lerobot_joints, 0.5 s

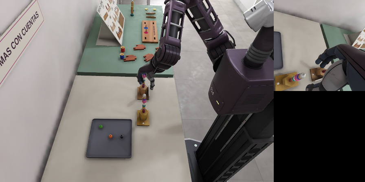R joints 145 19 -130 126 -74 73 -42, 394 -83 255, -9 11 -99, 61 -78 -14, 45, tips 13 11 105, 20 68 105, 5 68 105, -9 34 55, -18 33 50. Torso joints 692. Base. Camera 501 466 832, -8 -66 -74, -100 9 3
{"j1.pos": 144.6, "j2.pos": 18.6, "j3.pos": -130.2, "j4.pos": 126.0, "j5.pos": -73.6, "j6.pos": 73.1, "j7.pos": -42.5, "grip.pos": 55, "thumb_x.pos": 12.8, "thumb_y.pos": 10.7, "thumb_z.pos": 104.8, "index_x.pos": 20.3, "index_y.pos": 67.7, "index_z.pos": 105.2, "middle_x.pos": 5.4, "middle_y.pos": 68.3, "middle_z.pos": 105.4, "ring_x.pos": -8.6, "ring_y.pos": 33.6, "ring_z.pos": 55.2, "little_x.pos": -18.3, "little_y.pos": 32.6, "little_z.pos": 50.0, "t1.pos": 691.6, "forward.pos": 0.0, "left.pos": 0.0, "turn_left.pos": 0.0}

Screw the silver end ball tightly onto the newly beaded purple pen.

{"done": true}
